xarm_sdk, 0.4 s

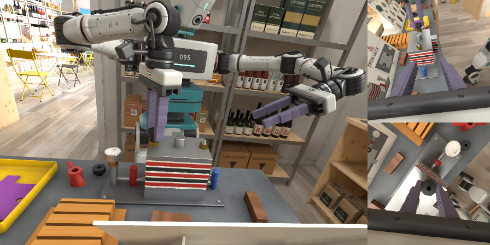R 526 -165 1044, 0 0 -100, -95 -32 0, 35. L 542 140 1095, -15 -85 -50, -98 18 0, 56. Base. Camera 955 -232 1265, -87 29 -39, 26 96 12
right.set_servo_cartesian([526.1, -164.8, 1044.0, 179.9, 0.2, -71.2])
right.set_gripper_position(231)
left.set_servo_cartesian([541.7, 139.8, 1094.7, -179.5, -60.1, -100.7])
left.set_gripper_position(370)
base.move(0.0, 0.0, 0.0)

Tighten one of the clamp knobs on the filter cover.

right.set_servo_cartesian([526.2, -165.7, 1043.9, 180.0, 0.3, -122.1])
right.set_gripper_position(168)
left.set_servo_cartesian([541.5, 139.6, 1094.9, -179.5, -60.1, -100.7])
